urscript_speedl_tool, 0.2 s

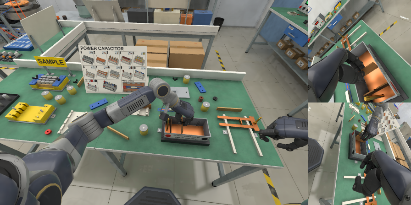R 406 440 180, 0 100 0, -86 0 51, 13, tips 17 27 106, 17 66 108, 6 44 74, -10 40 66, -22 40 59. L 137 543 326, 4 100 1, -99 4 14, 0, tips 15 -40 124, 24 -53 125, 6 -52 125, -10 -43 56, -22 -42 51. Base. Head 6 50. Camera 647, 0 77 64, 100 0 0

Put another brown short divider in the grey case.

speedl(in_tool([0.000, 0.000, 0.000, 0.00, 0.00, 0.00]), a=5) # right
rq_move(221) # right
set_thumb([0.000, 0.000, 0.000]) # right
set_index([0.000, 0.000, 0.000]) # right
set_middle([0.000, 0.000, 0.000]) # right
set_ring([0.000, 0.000, 0.000]) # right
set_little([0.000, 0.000, 0.000]) # right
speedl(in_tool([0.001, 0.001, 0.039, 0.00, 0.00, 0.00]), a=5) # left
rq_move(255) # left
set_thumb([0.000, 0.000, 0.000]) # left
set_index([0.000, 0.000, 0.000]) # left
set_middle([0.000, 0.000, 0.000]) # left
set_ring([0.000, 0.000, 0.000]) # left
set_little([0.000, 0.000, 0.000]) # left
set_base([0.000, 0.000, 0.00])
set_head([0.00, 0.00])
